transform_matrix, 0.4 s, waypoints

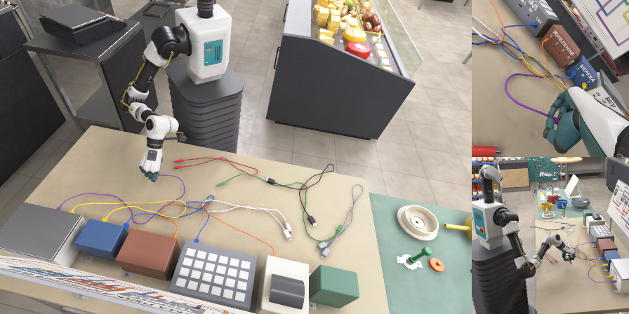R 362 -400 36, -7 -10 -99, 84 -55 -1, 0, tips 17 37 106, 19 54 107, 6 44 67, -10 42 60, -22 40 54. Base. Camera 1046 -467 910, -55 36 -75, 48 87 7
matrix: 0.540 0.838 -0.073 0.362 0.833 -0.545 -0.097 -0.400 -0.121 -0.008 -0.993 0.036; gripper: 0.000; thumb: 0.017 0.037 0.106; index: 0.019 0.054 0.107; middle: 0.006 0.044 0.067; ring: -0.010 0.042 0.060; little: -0.022 0.040 0.054
base: 0.000 0.000 0.000

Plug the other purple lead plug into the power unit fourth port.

matrix: 0.541 0.839 -0.065 0.354 0.833 -0.545 -0.099 -0.398 -0.118 -0.001 -0.993 0.040; thumb: 0.017 0.039 0.105; index: 0.019 0.052 0.107; middle: 0.006 0.043 0.067; ring: -0.010 0.041 0.059; little: -0.021 0.040 0.054
base: -0.002 0.001 -0.002
